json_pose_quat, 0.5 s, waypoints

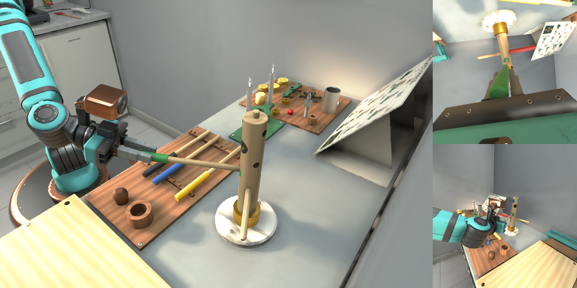R 712 66 181, 78 58 -25, -60 80 0, 19. Camera 1182 -145 580, -60 52 -61, 67 74 -2
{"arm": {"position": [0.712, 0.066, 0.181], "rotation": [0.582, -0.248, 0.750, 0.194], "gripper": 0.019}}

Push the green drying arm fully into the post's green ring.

{"arm": {"position": [0.721, 0.069, 0.185], "rotation": [0.599, -0.240, 0.738, 0.197], "gripper": 0.000}}
